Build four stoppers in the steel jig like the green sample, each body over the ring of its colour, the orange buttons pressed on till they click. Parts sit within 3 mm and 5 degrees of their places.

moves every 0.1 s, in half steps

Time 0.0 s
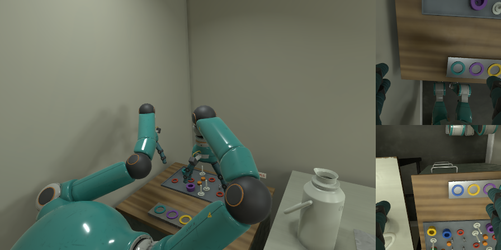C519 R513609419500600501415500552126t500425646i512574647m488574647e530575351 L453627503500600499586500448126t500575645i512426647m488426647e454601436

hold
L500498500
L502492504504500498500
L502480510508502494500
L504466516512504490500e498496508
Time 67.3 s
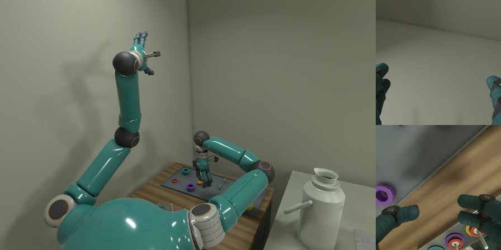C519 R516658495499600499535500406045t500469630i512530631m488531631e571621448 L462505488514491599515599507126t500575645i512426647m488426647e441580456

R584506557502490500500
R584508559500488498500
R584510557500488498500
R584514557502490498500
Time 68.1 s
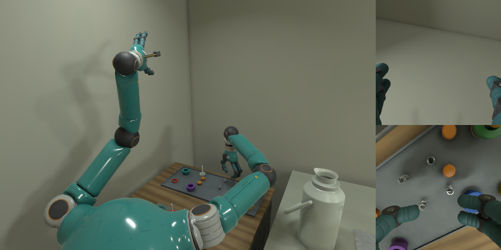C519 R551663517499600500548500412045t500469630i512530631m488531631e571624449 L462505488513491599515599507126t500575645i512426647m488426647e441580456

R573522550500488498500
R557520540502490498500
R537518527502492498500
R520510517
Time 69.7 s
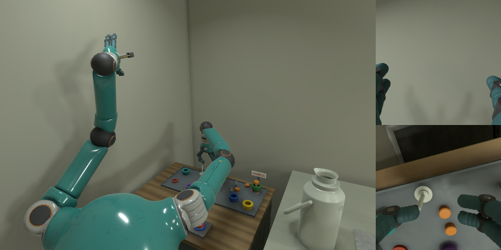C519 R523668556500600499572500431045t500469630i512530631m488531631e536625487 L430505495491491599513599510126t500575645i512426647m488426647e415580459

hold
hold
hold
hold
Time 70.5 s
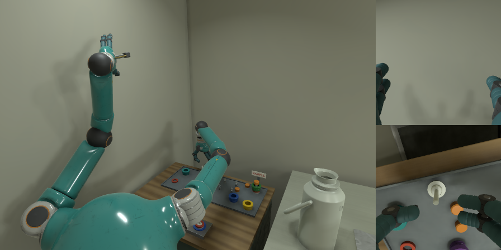C519 R517668559500600500575500433045t500469630i512530631m488531631e534625488 L426505495488491599512599511126t500575645i512426647m488426647e413580459

R494546502
R496556500
R498554500
R500552500
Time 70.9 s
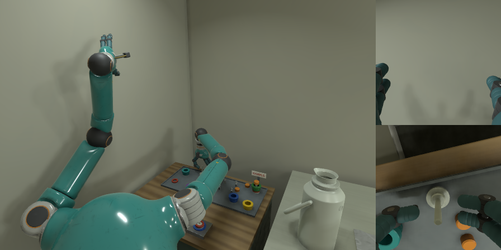C519 R516680560500600499575500433045t500469630i512530631m488531631e535630488 L426505495488491599512599511126t500575645i512426647m488426647e413580459

R500546500t500505500i500495500m500495500
R500532500t500506500
R500518500i500495500m500495500
Rt500503500i500495500m500495500
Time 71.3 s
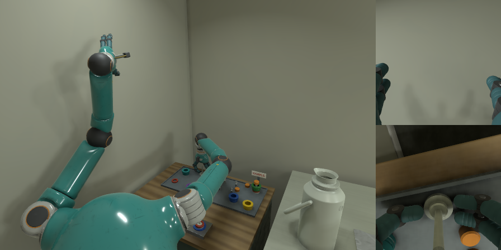C519 R516686560500600500575500433035t500474630i512526631m488526631e535633488 L426505495488491599512599511126t500575645i512426647m488426647e413580459

R500502500t500502500i500495500m500495500
Rt500502500i500495500m500495500
Rt500502500i500495500m500495500
Rt500498500i500500499m500495500
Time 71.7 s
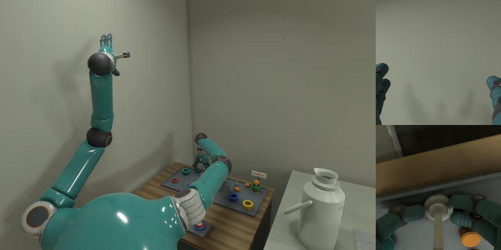C519 R516686560500600500575500433029t500475630i512522631m488522631e535633488 L426505495488491599512599511126t500575645i512426647m488426647e413580459

Rt500499499i500499499m500499499
Rt500502499i500498499m500499499
Rt500503499
Rt500503499i500497499
Rm500498499
Rt500503499
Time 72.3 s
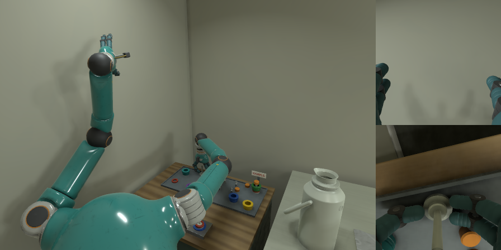C519 R516686560500600500575500433028t500475629i512521631m488520631e535633488 L426505495488491599512599511126t500575645i512426647m488426647e413580459

R500496500
R500488498
R496472494500492500500
R489456482502484500500
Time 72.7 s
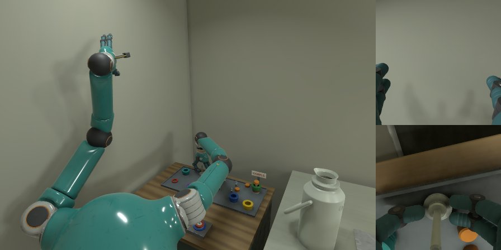C519 R516685559500600500575500434028t500475629i512520630m488520631e536632488 L426505495488491599512599511126t500575645i512426647m488426647e413580459

R471456457500478500500
R454464431500474500500
R444474416500472500500
R443480412498472502500t500503499i500496499
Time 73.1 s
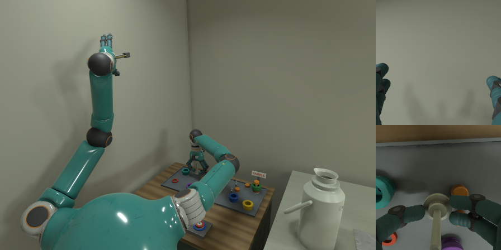C519 R509676549500600501585500448028t500475629i512520630m488520631e544629482 L426505495488491599512599511126t500575645i512426647m488426647e413580459

R441486410498474502500t500504499m500497499
R439490408498474500500
R439492408498472500500
R441494410498472502500
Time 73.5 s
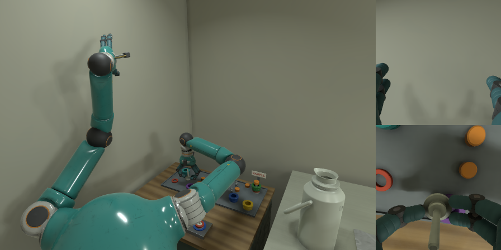C519 R494673527500600501595500468028t500475630i512520631m488520631e549628478 L426505495488491599512599511126t500575645i512426647m488426647e413580459

R441496410498472502500
R441496410498472500500
R439498408498472500500e488492510
R439498410498474502500e480498515
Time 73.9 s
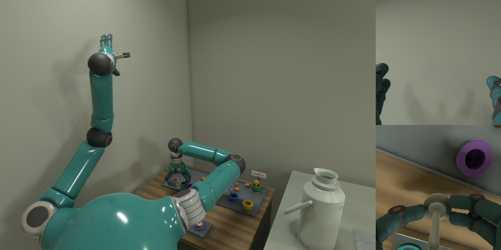C519 R481672508500600501599500489028t500475630i512520631m488520630e548627479 L426505495488491599512599511126t500575645i512426647m488426647e413580459

R441500412498474502500e471504521
R441502410498472500500e465506527
R443504414498472500500e455504531
R446506420498474500500
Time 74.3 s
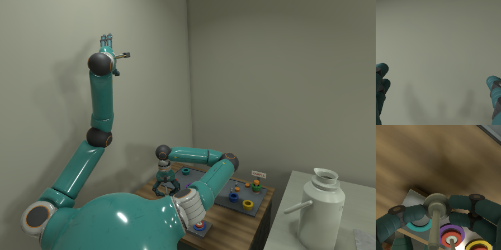C519 R468672489500600500600500509028t500475630i512520631m488520630e541628484 L426505495488491599512599511126t500575645i512426647m488426647e413580459

R458508437498476502500
R471510457500480502500
R485508478
R494502494498496500500
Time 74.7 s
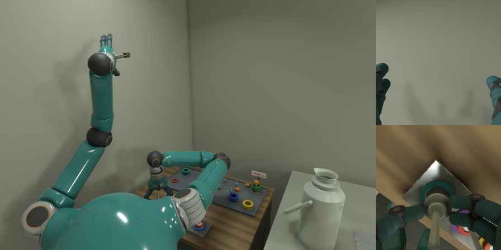C519 R461674479500600501597500523028t500475630i512520631m488520631e534630489 L426505495488491599512599511126t500575645i512426647m488426647e413580459

R500500500
hold
R500502500
R502512498
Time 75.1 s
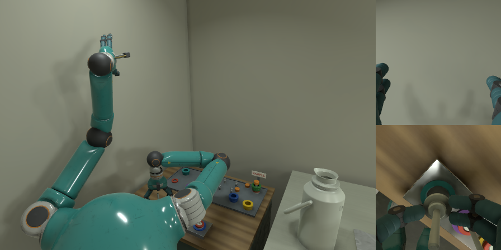C519 R461674479500600500597500524028t500475630i512520631m488520631e534630489 L426505495488491599512599511126t500575645i512426647m488426647e413580459

R502522496
R502528498500502500500
R500528498
R500524500
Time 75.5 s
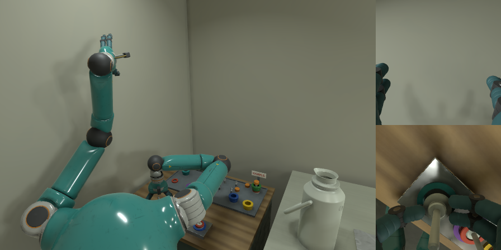C519 R461680478500600500597500523028t500475630i512520631m488520631e534633488 L426505495488491599512599511126t500575645i512426647m488426647e413580459

R500520500
R500512500
Rt500503499i500496498m500498500
Rt500504499
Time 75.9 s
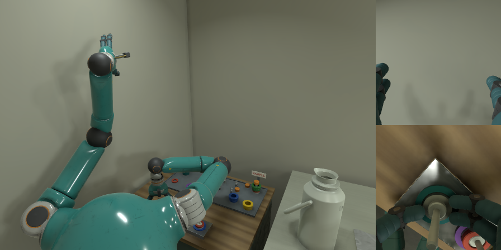C519 R461682479500600500597500523028t500475630i512520631m488520631e535634488 L426505495488491599512599511126t500575645i512426647m488426647e413580459

hold
Rt500503499i500497499
Rt500501500i500499500m500499500
R500500500t500499500i500501500m500501500
Rt500497500i500502500m500502500
R500496500t500496500i500504500m500504500
R502478504t500495500i500505500m500505500
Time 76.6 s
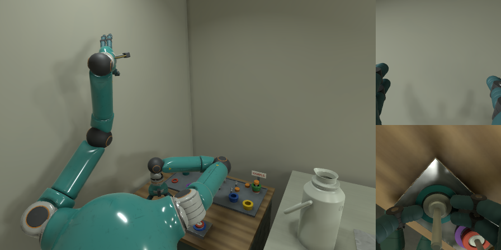C519 R461681479500600500597500523033t500472630i512523631m488523631e535634488 L426505495488491599512599511126t500575645i512426647m488426647e413580459

R504460514502500500500t500498500
R509456542t500496500i500507500m500508500
R514464570i500506500m500506500
R517476589
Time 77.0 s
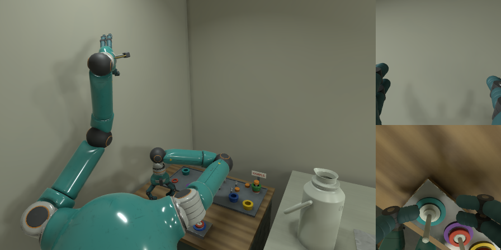C519 R463673490500600500597500523044t500468630i512530631m488530631e536630487 L426505495488491599512599511126t500575645i512426647m488426647e413580459

R519486595e514490492
R519494597
R519498599
R519502599
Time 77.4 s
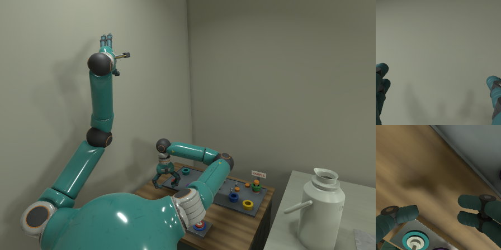C519 R468672510500600499597500523046t500468630i512531631m488531631e537629487 L426505495488491599512599511126t500575645i512426647m488426647e413580459

R519504597
R517506597
R517508597
R517512591
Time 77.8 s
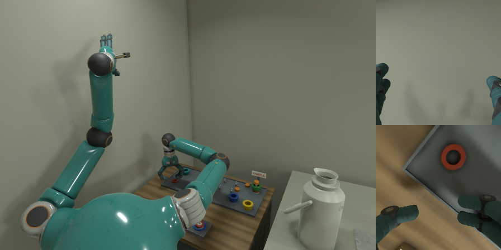C519 R472673529500600499597500523046t500468630i512531631m488531631e533630489 L426505495488491599512599511126t500575645i512426647m488426647e413580459

R515514584
R512516568
R509516546
R503510522
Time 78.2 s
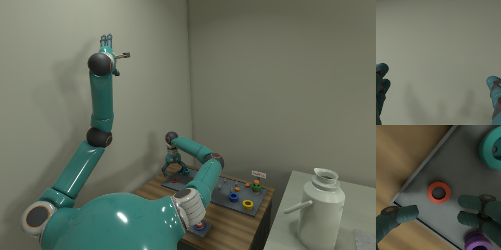C519 R475676543500600499597501523046t500468630i512531631m488531631e527632492 L426505495488491599512599510126t500575645i512426647m488426647e413580459

R502502508
hold
hold
R498520498
R498538500
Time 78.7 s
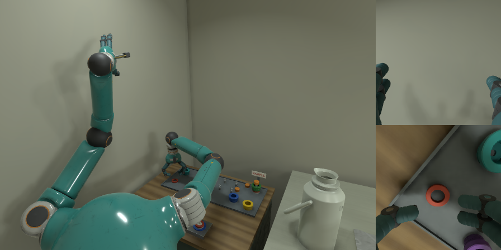C519 R475678544500600500597500523046t500468630i512531631m488531631e527632492 L426505495488491599512599511126t500575645i512426647m488426647e413580459

R498544500
R498536500t500503500i500496500m500496500
R500524500i500495500m500495500
R500514500t500505500i500495500m500495500
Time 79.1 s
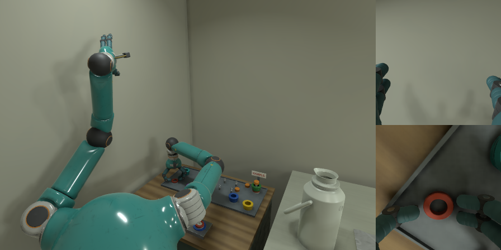C519 R475686544500600500597500523041t500470630i512528631m488528631e527636492 L426505495488491599512599511126t500575645i512426647m488426647e413580459

R500508500t500506500i500495500m500495500
Ri500495500m500495500
Ri500495500m500495500
Rt500498500i500495500m500495500
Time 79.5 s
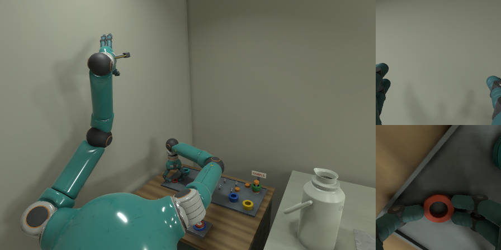C519 R475687544500600500597500523031t500474630i512523631m488523631e527636492 L426505495488491599512599511126t500575645i512426647m488426647e413580459

Rt500499499i500499499m500499499
Rt500502499i500499499m500499499
Rt500505497i500498498m500498498
Rt500505498
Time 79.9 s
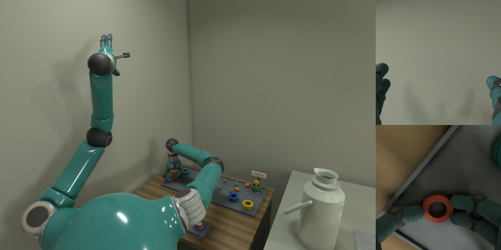C519 R475686544500600500597500523030t500474629i512522630m488522630e527636492 L426505495488491599512599511126t500575645i512426647m488426647e413580459

Rt500506499i500495499m500495499
R500496500t500505499
R500490498
R498476490
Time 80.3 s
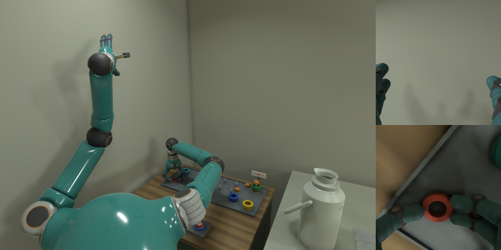C519 R475686544500600500597500523030t500474630i512522631m488521631e527636492 L426505495488491599512599511126t500575645i512426647m488426647e413580459

R497462478
R491458452
R486464426
R483468413e528482487
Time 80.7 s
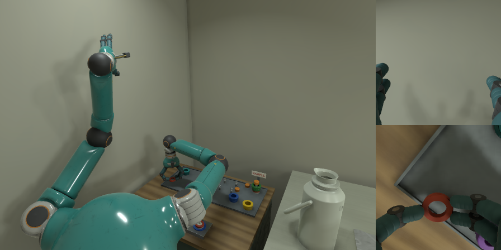C519 R472677532500600501597500523030t500474630i512522631m488521631e532633490 L426505495488491599512599511126t500575645i512426647m488426647e413580459

R483470409e526480487
R481470407
R481474405
R481474405
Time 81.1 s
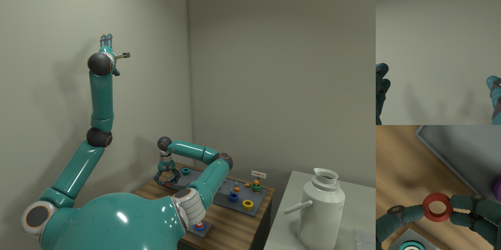C519 R468671512500600501597500523030t500474630i512522631m488521631e536629487 L426505495488491599512599511126t500575645i512426647m488426647e413580459

R481476405
R483476407
R483478407
R481480409
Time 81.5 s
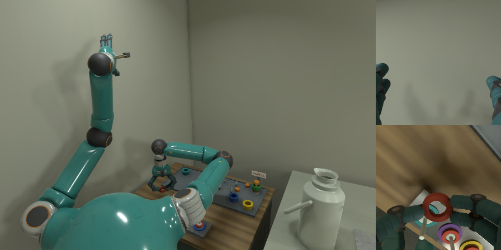C519 R464666494500600501597500523030t500474630i512522631m488521631e537627487 L426505495488491599512599511126t500575645i512426647m488426647e413580459

R483486415e484482508
R486494432
R489500452
R495500476
